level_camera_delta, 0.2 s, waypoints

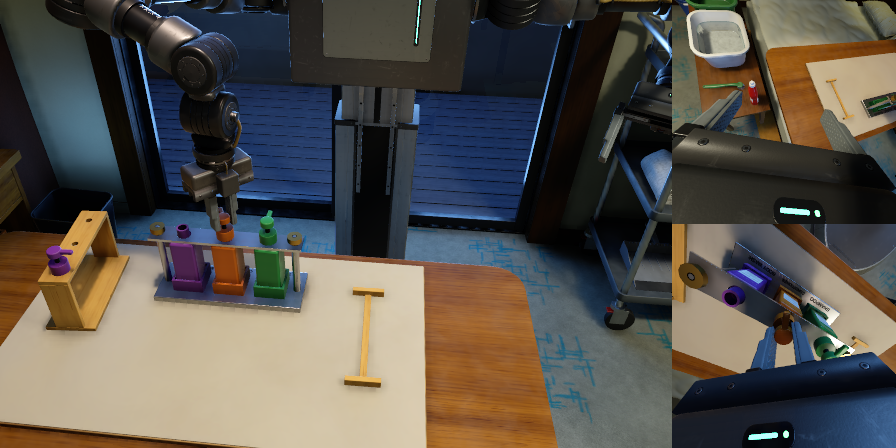R -195 640 839, -1 100 -1, 79 1 61, 22. L 467 473 759, -42 64 -64, -85 -3 53, 110. Base. Camera 820, 0 61 79, 100 -1 0

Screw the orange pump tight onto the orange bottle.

R499500501499535500492 L500500500 B500500500
